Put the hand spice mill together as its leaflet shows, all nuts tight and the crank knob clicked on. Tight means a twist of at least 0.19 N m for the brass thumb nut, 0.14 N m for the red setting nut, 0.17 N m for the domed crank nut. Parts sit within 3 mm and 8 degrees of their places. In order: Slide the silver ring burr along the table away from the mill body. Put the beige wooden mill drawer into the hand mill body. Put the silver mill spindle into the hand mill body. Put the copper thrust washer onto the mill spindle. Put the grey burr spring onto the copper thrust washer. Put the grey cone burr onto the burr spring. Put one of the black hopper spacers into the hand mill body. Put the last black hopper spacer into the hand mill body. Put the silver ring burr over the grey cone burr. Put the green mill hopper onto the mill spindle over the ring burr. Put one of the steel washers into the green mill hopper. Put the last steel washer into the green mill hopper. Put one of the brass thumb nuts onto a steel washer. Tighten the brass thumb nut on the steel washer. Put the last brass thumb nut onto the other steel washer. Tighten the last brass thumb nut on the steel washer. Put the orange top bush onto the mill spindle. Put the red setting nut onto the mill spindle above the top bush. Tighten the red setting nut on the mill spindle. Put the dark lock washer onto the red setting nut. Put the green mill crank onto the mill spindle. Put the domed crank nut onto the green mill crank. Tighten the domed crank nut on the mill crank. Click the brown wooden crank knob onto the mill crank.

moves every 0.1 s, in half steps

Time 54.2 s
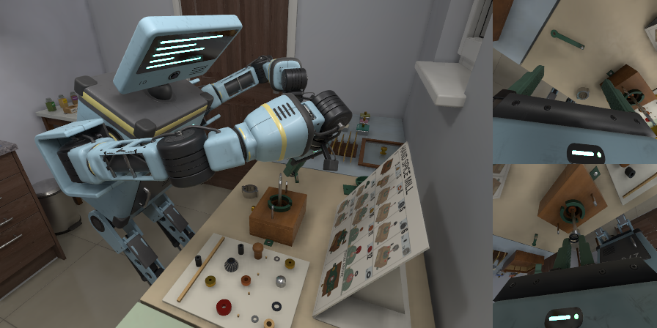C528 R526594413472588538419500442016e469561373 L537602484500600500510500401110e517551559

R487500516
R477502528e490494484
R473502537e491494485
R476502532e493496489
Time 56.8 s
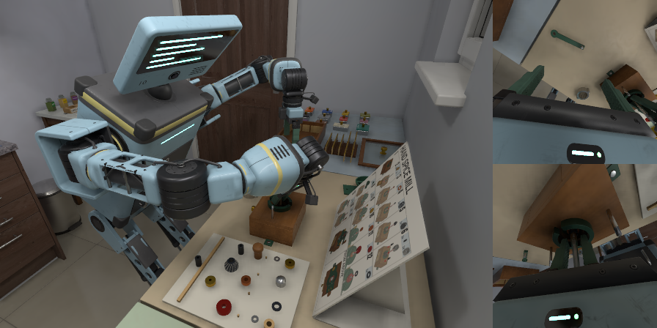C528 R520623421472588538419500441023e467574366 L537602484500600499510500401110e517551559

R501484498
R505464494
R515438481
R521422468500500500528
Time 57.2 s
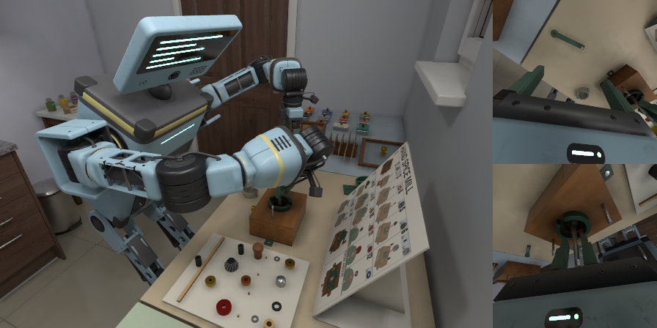C528 R522613419473588538419501441024e467571367 L537602484500600500510500401110e517551559

R514430460e499462504
R495456455500496500500e487474487
R463490447500492500500e472492455
R439514438500488500500e451502430
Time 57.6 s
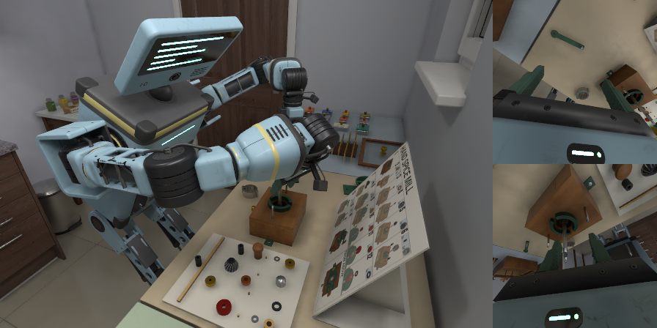C528 R518606408471588537422501438051e464565363 L537601484500600499510499401110e517552559

R421536429499484502500
R417536428500484500500
R416536426500484500500
R416536426499484502500
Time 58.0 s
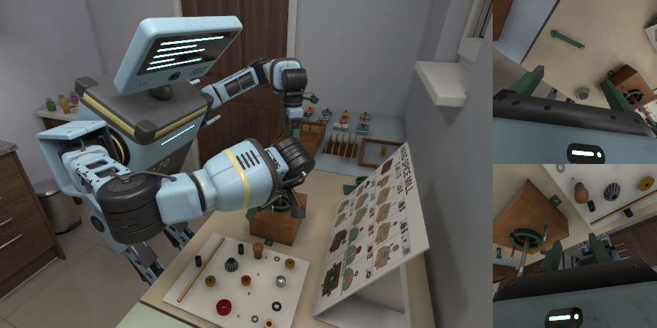C528 R501614393467588533430501429051e451570346 L537602484500600499510499401110e517552559

R416536426499484502500e429516442
R420538430500484500500e428512449
R439544445500488500500
R459550464500492500500
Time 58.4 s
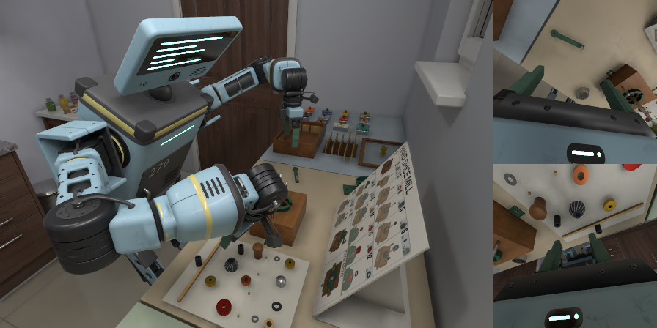C528 R486623380464589530437501423051e436573335 L537601484500600499510499401110e517552559

R481548482
R493538492499498502500
R498522499
hold
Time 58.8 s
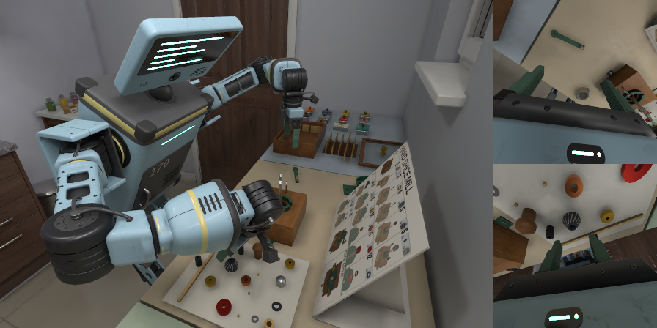C528 R484630378463588529438500422051e433577334 L537602484500600500510500401110e517552559

R500500500
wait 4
R501512498500498500500
R503524497500496500500
R503540497502496501500
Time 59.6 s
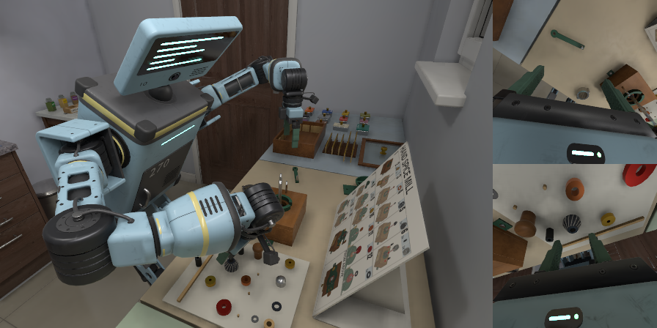C528 R484632378463588528439500421051e434578334 L537602484500600500510500401110e517552559

R501546498500496500500
R500538500500498500500
R500524500
R500510500
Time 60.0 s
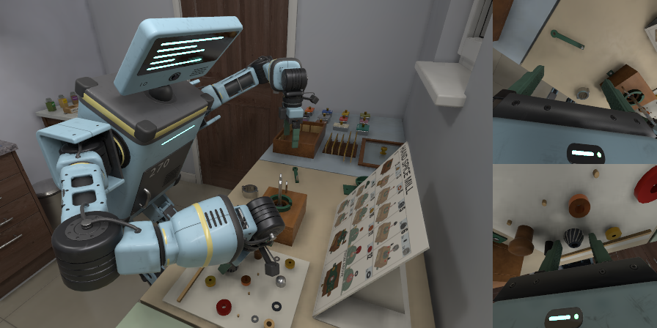C528 R485640377462588528440500420051e435582334 L537602484500600500510500400110e517552559

hold
hold
R500500500500500500474
hold
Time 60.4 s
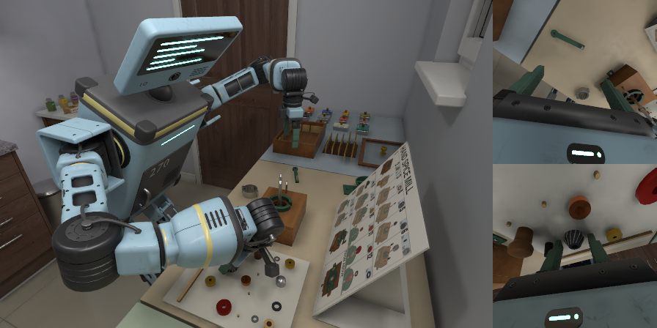C528 R484640377462588528440500420040e435582334 L537602484500600500510500401110e517552559

hold
hold
hold
hold
R502486501e498486499
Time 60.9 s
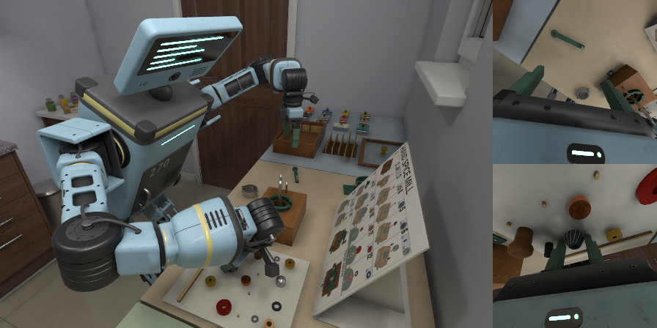C528 R484640377462588528440500420036e435582334 L537602484500600500510500401110e517552559

R505468504
R522444518500504500500
R538428533500508500500
R555424547500512500500
